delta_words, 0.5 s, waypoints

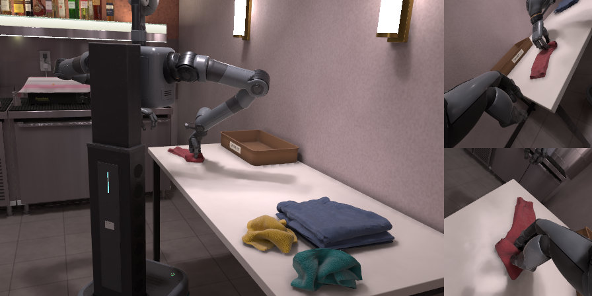R -114 536 1909, 5 99 -14, -38 15 91, 8, tips 16 33 124, 24 58 125, 6 58 125, -13 51 121. L -393 463 2186, 20 98 -2, -97 20 13, 28, tips 17 -25 124, 26 -69 125, 6 -69 124, -15 -69 121. Base. Camera 1367, 1 25 97, 100 -4 0

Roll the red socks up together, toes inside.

R left 1 up 13 away 4 tipnear 3 tipright 2 close 3t501502500i500499499m500499500r500500500 L right 0 open 1t500500500i500500500m500500500r500500500 B500500500
